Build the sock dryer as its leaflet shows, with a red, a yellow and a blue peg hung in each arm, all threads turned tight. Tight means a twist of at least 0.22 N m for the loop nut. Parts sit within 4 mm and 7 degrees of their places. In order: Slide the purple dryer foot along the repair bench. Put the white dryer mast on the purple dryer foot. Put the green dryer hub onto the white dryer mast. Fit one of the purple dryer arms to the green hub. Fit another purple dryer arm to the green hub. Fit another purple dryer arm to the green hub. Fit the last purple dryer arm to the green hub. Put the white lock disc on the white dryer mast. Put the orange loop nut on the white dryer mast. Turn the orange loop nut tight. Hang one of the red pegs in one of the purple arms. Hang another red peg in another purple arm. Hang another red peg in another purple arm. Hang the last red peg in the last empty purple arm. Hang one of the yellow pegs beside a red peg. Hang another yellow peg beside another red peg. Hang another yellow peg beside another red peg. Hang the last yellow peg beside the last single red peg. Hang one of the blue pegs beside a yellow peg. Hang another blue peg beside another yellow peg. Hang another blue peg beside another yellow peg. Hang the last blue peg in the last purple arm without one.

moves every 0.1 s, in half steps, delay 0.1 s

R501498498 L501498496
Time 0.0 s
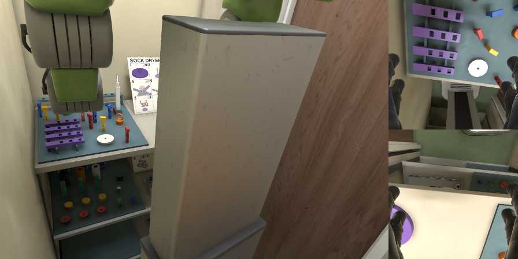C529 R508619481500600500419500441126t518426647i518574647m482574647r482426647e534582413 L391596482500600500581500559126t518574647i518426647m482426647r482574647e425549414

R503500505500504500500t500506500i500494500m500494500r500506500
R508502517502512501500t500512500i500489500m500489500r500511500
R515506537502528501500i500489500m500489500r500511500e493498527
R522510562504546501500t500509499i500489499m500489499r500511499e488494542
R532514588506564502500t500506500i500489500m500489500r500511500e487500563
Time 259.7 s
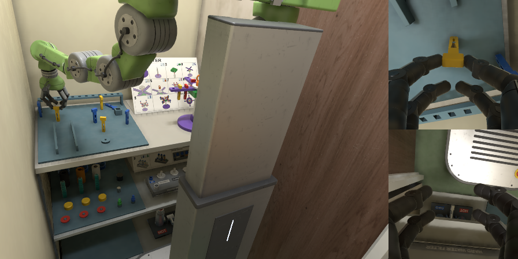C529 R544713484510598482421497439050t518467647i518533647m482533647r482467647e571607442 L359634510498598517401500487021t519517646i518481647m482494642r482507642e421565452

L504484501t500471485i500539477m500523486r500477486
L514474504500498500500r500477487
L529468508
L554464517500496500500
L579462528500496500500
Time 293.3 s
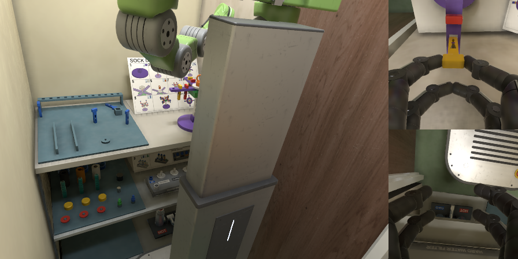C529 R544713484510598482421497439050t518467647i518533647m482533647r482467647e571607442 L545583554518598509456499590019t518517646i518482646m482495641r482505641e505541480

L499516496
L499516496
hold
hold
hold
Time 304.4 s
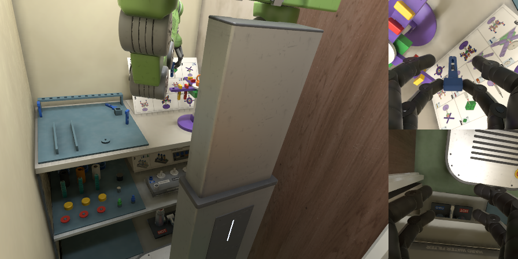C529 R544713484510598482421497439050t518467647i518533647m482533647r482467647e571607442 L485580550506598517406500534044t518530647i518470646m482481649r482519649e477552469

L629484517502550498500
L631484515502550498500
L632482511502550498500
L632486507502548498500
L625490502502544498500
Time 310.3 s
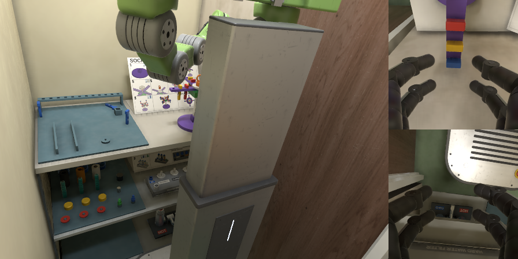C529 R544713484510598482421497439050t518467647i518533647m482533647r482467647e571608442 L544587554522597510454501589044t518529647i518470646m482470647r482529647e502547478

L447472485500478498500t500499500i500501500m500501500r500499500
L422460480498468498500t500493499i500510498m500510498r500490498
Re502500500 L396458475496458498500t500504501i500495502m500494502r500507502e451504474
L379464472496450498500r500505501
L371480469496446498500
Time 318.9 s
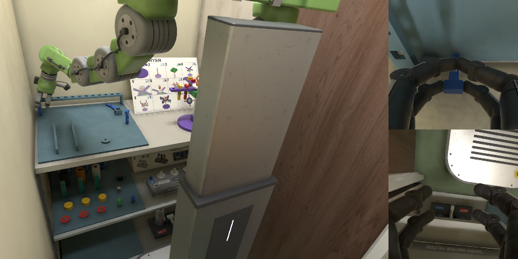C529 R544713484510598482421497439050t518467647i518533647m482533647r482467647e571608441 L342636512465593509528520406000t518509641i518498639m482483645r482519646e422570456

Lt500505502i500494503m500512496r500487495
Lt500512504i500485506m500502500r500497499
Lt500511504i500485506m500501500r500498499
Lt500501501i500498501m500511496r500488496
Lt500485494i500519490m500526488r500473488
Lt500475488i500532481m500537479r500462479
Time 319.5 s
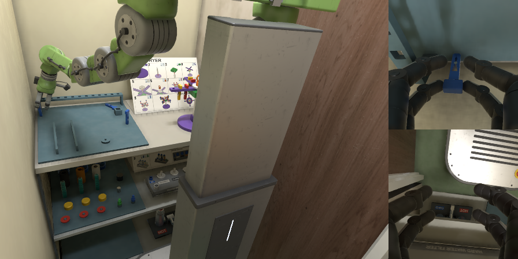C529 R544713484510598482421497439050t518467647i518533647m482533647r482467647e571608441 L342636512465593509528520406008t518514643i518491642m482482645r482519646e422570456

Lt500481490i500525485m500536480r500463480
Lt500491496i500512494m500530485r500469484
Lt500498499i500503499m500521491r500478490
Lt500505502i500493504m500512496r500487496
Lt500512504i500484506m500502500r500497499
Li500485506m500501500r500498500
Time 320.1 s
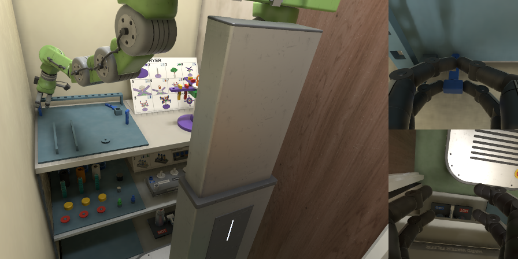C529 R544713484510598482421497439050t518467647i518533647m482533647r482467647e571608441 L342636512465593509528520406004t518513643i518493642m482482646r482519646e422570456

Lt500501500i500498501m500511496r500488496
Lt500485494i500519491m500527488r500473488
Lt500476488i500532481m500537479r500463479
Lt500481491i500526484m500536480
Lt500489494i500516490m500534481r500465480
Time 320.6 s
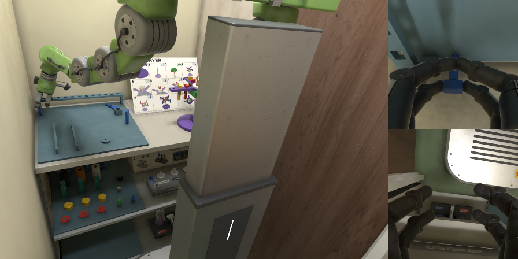C529 R544713484510598482421497439050t518467647i518533647m482533647r482467647e571608441 L342636512465593509528520406000t518508641i518498639m482483645r482518646e422570456

Lt500495498i500507497m500526488r500473488
Lt500502500i500498501m500517493r500482493
Lt500509503i500489505m500507498r500492498
Lt500512504i500484506m500501500r500498499
L502494498t500509504i500488505m500503500r500496499
L504486499t500493498i500509496m500519493r500480492
L510474501500502500500t500479491i500528485m500533483r500467483
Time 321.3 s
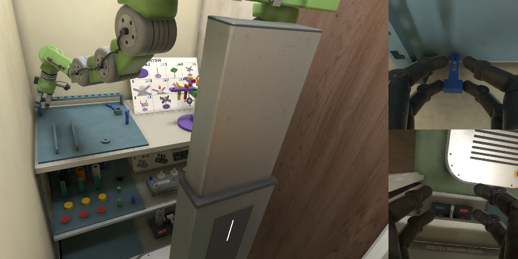C529 R544713484510598482421497439050t518467647i518533647m482533647r482467647e571608441 L342636512465593509528520406020t518520645i518484645m482481646r482520646e422570456

L525454509500506500500t500476488i500531481m500537479r500463479
L546430520500510500500t500485492i500520488r500464480
L577406530500514500500t500491495i500511493m500531484r500469484
L602392539500520500500t500498499i500502499m500522490r500478490
Re500500502 L623390546500524500500t500505502i500493504m500512496r500487496e555494511
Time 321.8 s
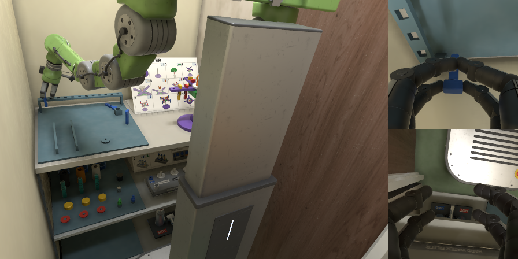C529 R543713484510598482421497439050t518467647i518533647m482533647r482467647e571608441 L353619517465593512520520404000t518509641i518498639m482483645r482518645e431574455

L635400550500528498500t500512504i500484506m500502499r500497499
L639418546498528498500i500485506m500502500r500498500
L636438542498528498500t500501500i500498501m500512496r500488496
L634456538498530498500t500485494i500520491m500527488r500473488
L633468533498530498500t500476488i500532481m500537479r500463479
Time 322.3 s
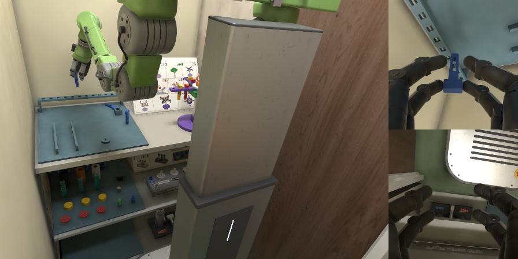C529 R544713484510598482421497439050t518467647i518533647m482533647r482467647e571608442 L388598529469593521495521402015t518517644i518486644m482482646r482519646e446573457

L632474527498528498500t500481491i500526484
L630476523500528498500t500489494i500516490m500534481r500465480
L629478519500530498500t500495498i500507497m500526488r500473488
L627478514498530498500t500502500i500498501m500517493r500482493
L626476510498530498500t500509503i500489505m500507498r500492498
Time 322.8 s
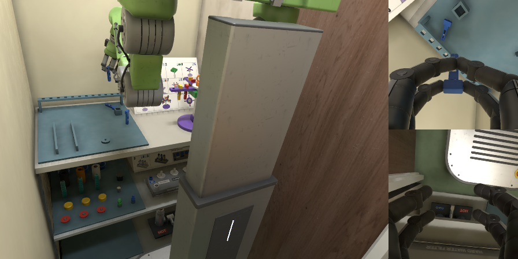C529 R544713484510598482421497439050t518467647i518533647m482533647r482467647e571608442 L421592535476593528470520407000t518509641i518498639m482483645r482518646e460574456

L626476506500530498500t500512504i500484506m500501500r500498499
Re498500500 L625476500500530498500t500509504i500488505m500503500r500496499e544488488
L622476496498530498500t500493498i500509496m500519492r500481492
L620478489498530498500t500479491i500528485m500533483r500467483
L619478487500528498500t500477488i500531481m500537479r500463479
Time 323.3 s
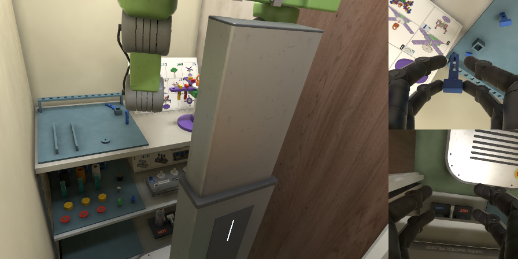C529 R544713484510598482421497439050t518467647i518533647m482533647r482467647e571608442 L454585536484593533447520418009t518515644i518490643m482482646r482519646e471572453

L617476483500528498500t500486492i500520488r500464480
L614476478500530498500t500492496i500511494m500530485r500469485
Re498500500 L614478472498530500500t500498499i500503499m500522490r500478490e535476476
L613478468498530498500t500505502i500494503m500512496r500487496e533476476
Re500500502 L612476462500528498500t500512504i500484506m500502499r500498499e531478476
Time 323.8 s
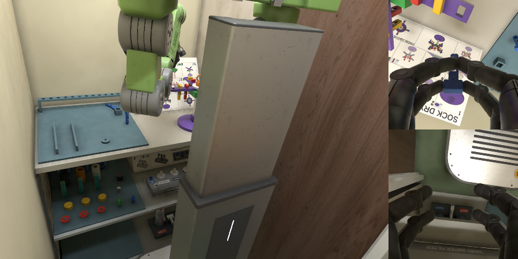C529 R544713484510598482421497439050t518467647i518533647m482533647r482467647e571608442 L481580532493593536429520432000t518509641i518498639m482482645r482518645e479569449

L610476460500528498500m500502500r500498500e531488482
L607478455498530498500t500501500i500498501m500512496r500488496
L605476451498530498500t500485494i500519491m500526488r500473488
L606480445498530498500t500476488i500532481m500537479r500463479
L602488443500528500500t500481491i500526485m500536480
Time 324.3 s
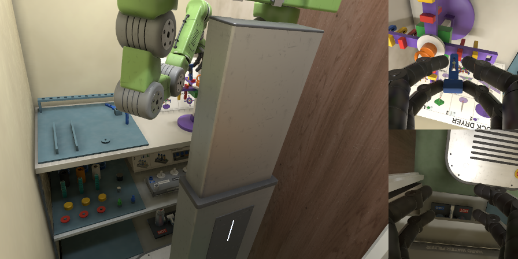C529 R544713484510598482421497439050t518467647i518533647m482533647r482467647e571608442 L513574520504593536413521455000t518510642i518495640m482482645r482518646e489564442

L592506443500526500500t500489494i500516491m500535481r500465481
L579522448500524498500t500495498i500507497m500526488r500474488
L558536459498518498500t500502500i500498501m500517493r500483493
L538538473498512498500t500509503i500489505m500507498r500493498
L518530484t500512504i500484506m500501500r500498500e500520488
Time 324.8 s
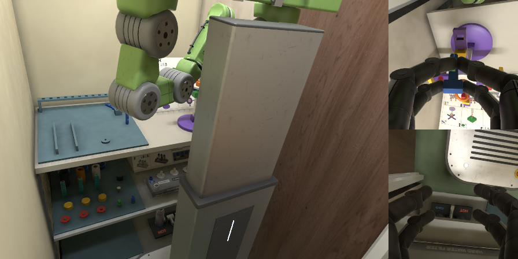C529 R544713484510598482421497439050t518467647i518533647m482533647r482467647e571608442 L534578507511593534406520474000t518510641i518497640m482482645r482518646e493569437

L507520493t500508503i500488505m500503499r500496499e495510491
Lt500493497i500509495m500519492r500480492
Lt500479491i500527485m500533483r500467483
L498498498t500477489i500531482m500536480r500463480
Lt500486493i500519489r500464480
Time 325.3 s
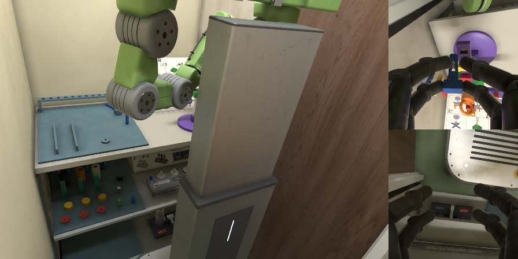C529 R544713484510598482421497439050t518467647i518533647m482533647r482467647e571607442 L536582506512593534406521475000t518509641i518498639m482482645r482518646e493571435

Lt500492496i500511494m500530485r500469484
Lt500498499i500502499m500522491r500478490
L496500498t500505502i500494504m500512496r500488496
Lt500512504i500484506m500502499r500498499
L496500498i500485506m500502500
Lt500501500i500498500m500512496r500488496
Lt500485494i500519490m500526488r500473488
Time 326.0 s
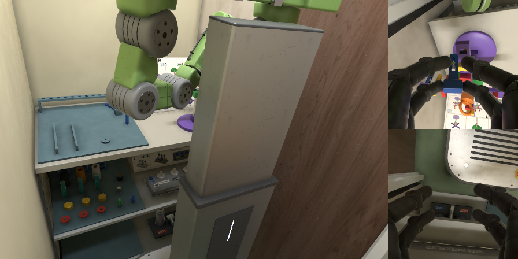C529 R544713484510598482421497439050t518467647i518533647m482533647r482467647e571607442 L535582506512593534406521475016t518518644i518487644m482481646r482520646e493571435

Lt500476488i500532481m500537479r500463479
Lt500481491i500526485m500536480r500464480
Lt500490495i500513493m500532483r500468483
Lt500497499i500504499m500524490r500476490
L500494498500498502500t500504502i500495503m500514495r500486495
L500488498497496506500t500511504i500486506m500504499r500496499
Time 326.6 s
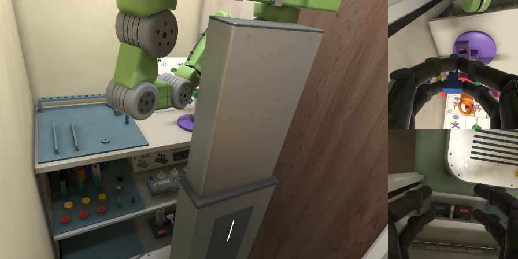C529 R544713484510598482421497439050t518467647i518533647m482533647r482467647e571607442 L535582506512593534406521475000t518509641i518498639m482482645r482518645e493570435

L504484501495488509500t500511504i500484506m500502500r500498500
L506484501492480515500t500504501i500494502m500508497r500492497
L506492501491478519500t500488495i500515493m500524490r500476490
L506506501492482517500t500476488i500531482m500536480r500464480
L504514499494488511500i500528484m500536480r500464480
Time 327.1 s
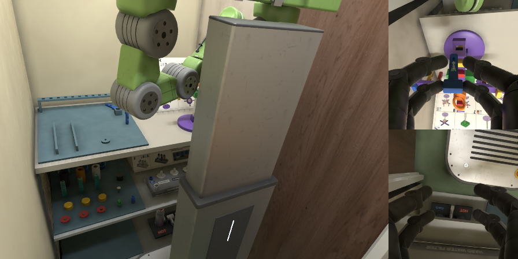C529 R544713484510598482421497439050t518467647i518533647m482533647r482467647e571607442 L536580507496596528408508461003t518512642i518493641m482482645r482518646e498560438

L500516498t500488493i500517489
L496510498500498500500t500494497i500509495m500528486r500472486
L497504496t500501500i500500501m500519492r500481492
Lt500508503i500491505m500509497r500490497
L500500498t500512505i500484507m500501500r500498500
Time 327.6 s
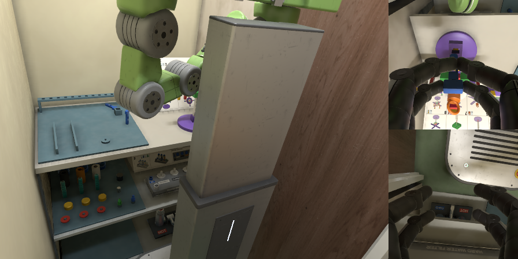C529 R544713484510598482421497439050t518467647i518533647m482533647r482467647e571607442 L536583507492596526410504457000t518510641i518497639m482482645r482518646e499561439

hold
Lt501495498i500505497m500518493r500482493
Lt501480491i500526486m500532484r500468484
Lt500476487i500532480m500537479r500463479
Lt500485492i500522487m500536480r500464480
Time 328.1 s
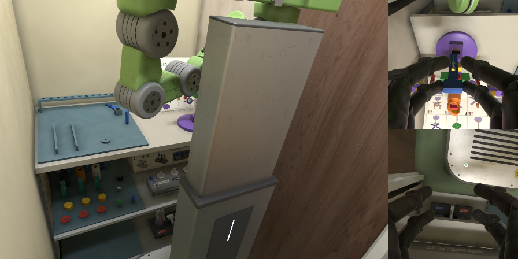C529 R544713484510598482421497439050t518467647i518533647m482533647r482467647e571607442 L536583507492596526410504457000t519509641i518497639m482482645r482518646e499561439

Lt500493497i500510495m500529486r500471486
Lt500500501i500501500m500520492r500480491
Lt500507503i500492504m500510497r500489496
Lt500512504i500484506m500501500r500498499
hold
Lt500498499i500502499m500515495r500485495
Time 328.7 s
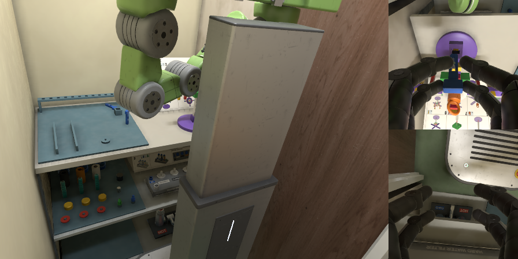C529 R544713484510598482421497439050t518467647i518533647m482533647r482467647e571607442 L536583507492596526410504457012t519517644i518489643m482481646r482519646e499561439

Lt500482492i500523488m500529486r500471486
Lt500476488i500532481m500537479r500463480
Lt500482491i500524486r500464480
L499506496502500502500t500490495i500513493m500532483r500468483
L497516496503500504500t500497499i500504499m500524490r500476490
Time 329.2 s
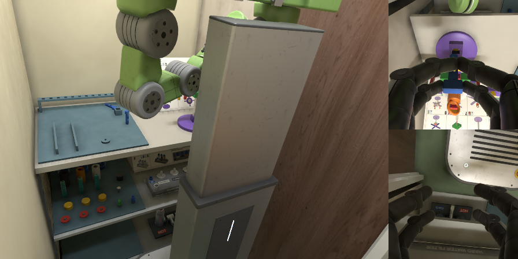C529 R544713484510598482421497439050t518467647i518533647m482533647r482467647e571607442 L536583507491596527410504457000t519508641i518498639m482482645r482518645e499561439

L497522496503500504500t500504502i500495503m500514495r500486495
L499520496t500511504i500486506m500504499r500496499
L500518498t500511504i500484506m500502500r500498500
L498518498t500504501i500494502m500509497r500492497
L498514498t500488495i500515492m500524490r500476490
